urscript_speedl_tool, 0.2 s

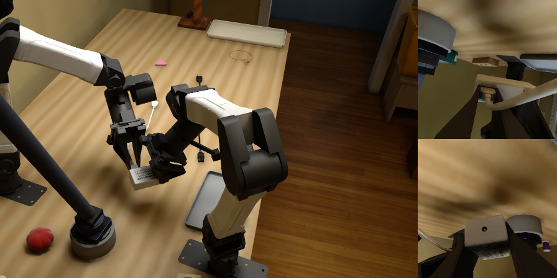R -81 738 730, -60 79 -10, 41 20 -89, 45. L -147 728 737, 35 48 -81, 91 5 42, 19. Camera 833, 3 65 76, 100 -5 0

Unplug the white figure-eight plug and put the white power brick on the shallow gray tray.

speedl(in_tool([-0.006, 0.006, -0.007, 0.00, 0.00, 0.01]), a=5) # right
rq_move(138) # right
speedl(in_tool([-0.008, -0.001, -0.003, 0.02, 0.00, 0.01]), a=5) # left
rq_move(224) # left
